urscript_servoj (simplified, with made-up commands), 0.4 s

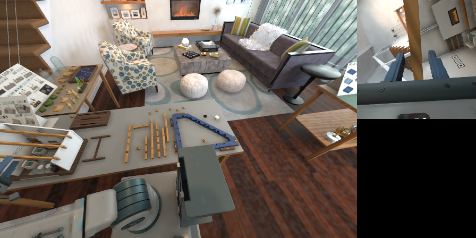R joints -17 63 -29 83 -72 72 70, 653 -236 200, 0 -100 0, 37 0 -93, 41. Torso joints 513. Base. Head -97 49. Camera -86 72 741, -8 -66 -75, -99 12 0
servoj([-0.2934, 1.0927, -0.5032, 1.4428, -1.2528, 1.2585, 1.2287])
rq_move(159)
set_torso([0.513])
set_base([0.000, 0.000, 0.0000])
set_head([-1.6924, 0.8491])

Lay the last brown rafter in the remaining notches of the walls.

servoj([-0.4083, 1.0262, -0.4780, 1.4420, -1.1872, 1.3790, 1.1562])
set_head([-1.6912, 0.8492])
